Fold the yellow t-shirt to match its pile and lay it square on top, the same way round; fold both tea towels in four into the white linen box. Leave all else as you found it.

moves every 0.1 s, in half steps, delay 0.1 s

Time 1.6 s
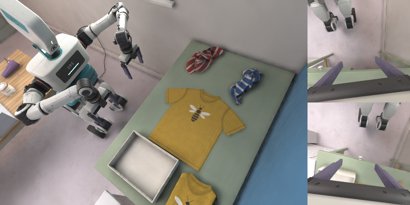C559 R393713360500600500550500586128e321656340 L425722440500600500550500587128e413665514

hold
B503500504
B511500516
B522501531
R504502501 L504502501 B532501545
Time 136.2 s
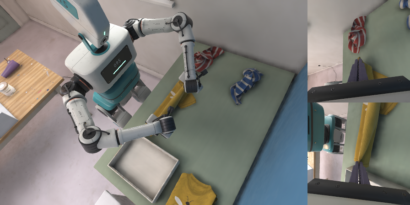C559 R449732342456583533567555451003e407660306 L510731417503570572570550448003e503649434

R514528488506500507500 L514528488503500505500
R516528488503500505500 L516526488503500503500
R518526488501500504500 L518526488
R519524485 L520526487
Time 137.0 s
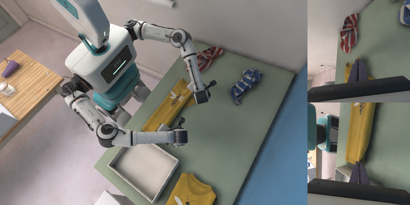C559 R457744336452580536564560452003e418670314 L518742411499568574567555450003e499663424

R526518479497500497500 L524518482497502497500
R526516481 L526518481
R521512485497498497500 L521514485497500497500
R514508488 L516508488
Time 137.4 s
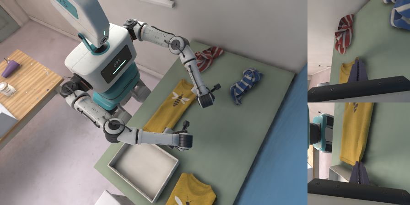C559 R463747332453581535565558452003e423673320 L523746407501569573568553449003e496668420

R507504494498500499500
hold
L502500500
hold
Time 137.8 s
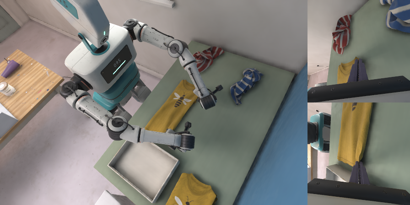C559 R464748331454582534566557451004e424673321 L525747406501569572569552449003e495669419

hold
hold
hold
R507500494497500497500 L505500495497500497500
R510500491494500491510 L508500492496500493510
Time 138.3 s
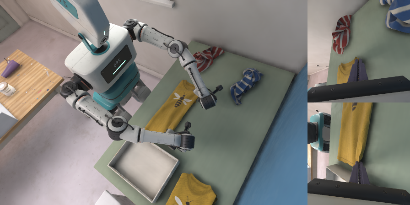C559 R465748330455583533567556451004e424673321 L525747405502570572569551449003e495669419

R507500494496500493506 L507500494497500495507
hold
hold
hold
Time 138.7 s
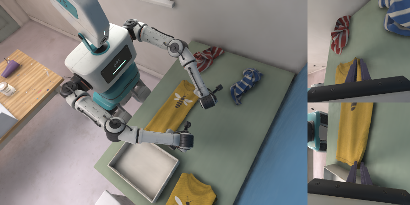C559 R465748329458585532568553450014e422672319 L526747404504571571570548448009e496668419

hold
hold
hold
hold
hold
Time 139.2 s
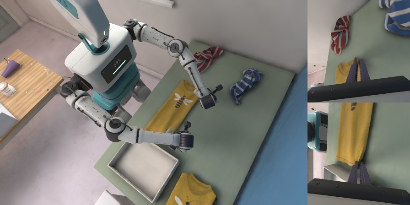C559 R465748329458585532568553450009e422672319 L526747404504571571570548448009e496668419

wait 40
R500498500500500500509 L500500500500500500509
hold
L500498500
hold
hold
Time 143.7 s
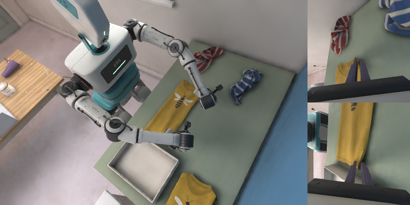C559 R465748329458585532568553450018e422672319 L526747404504571571570548448018e496668419

hold
R502500500498500500503 L502500500500500498503
R507498496497500497500 L505498495497500497500
R512494491494500493503 L510494489494500493503
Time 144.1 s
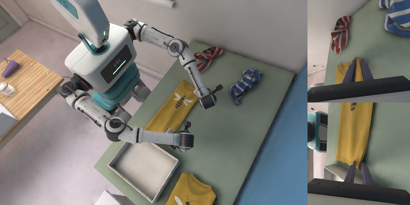C559 R466748329458586531569552449021e422671319 L527746404505571570571547447021e496668419

R519492485494500491500 L515490484494500491500
R522488482491500490503 L518488479493500489503
R525478484490500486500 L515480478491500488500
R523466486488500482503 L513468478488500486503
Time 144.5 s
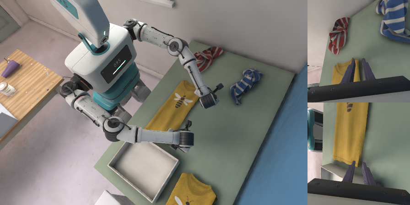C559 R471745326466590525573543446027e421667318 L530743400510574566574538445027e496665419

R524450488486500483500 L511456479488500484500e503446514
R522442490488500484500 L507452480488500484500
R513462495493500489500 L503468487
L501490496498500499500
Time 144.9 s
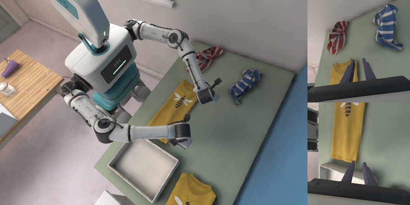C559 R475735324477596517577529443030e417658314 L532735396518578560578526443030e496655421

R502500500
hold
R499500502 L498500499500502500500
R492498510499494496500e490482492 L495498495496506501500
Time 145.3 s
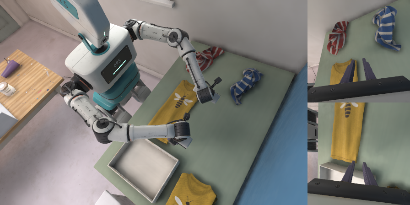C559 R475735324477596517577529443030e417658314 L532735396519578560577526442030e497655422

R485492522497486495503e476474485 L491496490492512502503
R476486537496478491500 L484494485489520505500
R472486544495474489500 L479494480485526508500
R472488546495472487500 L476494479485526508500
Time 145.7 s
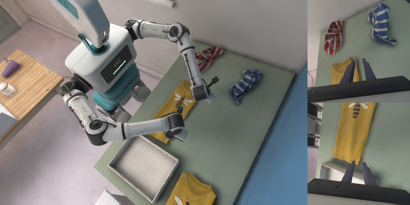C559 R470732331481598511587522455030e411652310 L529734392524583550567523429030e499649427

R474490547495470487505 L476494479483526508505e520486538
R475492549495470489500 L476496479483528508500
R477492549495470489500 L476498479483528508500
R480494546495470489500 L476496479483528508500
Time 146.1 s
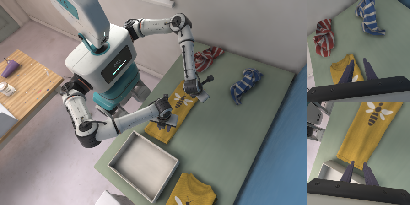C559 R465730342490599502596511476035e406648307 L523733387528590533549516414035e502645435

R484496543495470487503 L474496479483528508503
R486498543495470487500 L474500479485526508500
R489498542495470489500 L477500481485526508500
R493498541495470489500e504484507 L477500481483528508500
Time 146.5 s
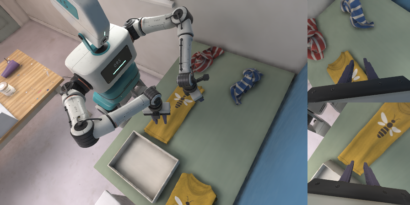C559 R462730351500600497600500499038e404645307 L518732383528595516529508405038e505643443

R497500540495470489503 L475500481483528508500
R501502539494470491500 L473502480489528505500
R505504538492472494500 L472504478495530503503e499496502
R508508543490472494500 L470508478499530502500
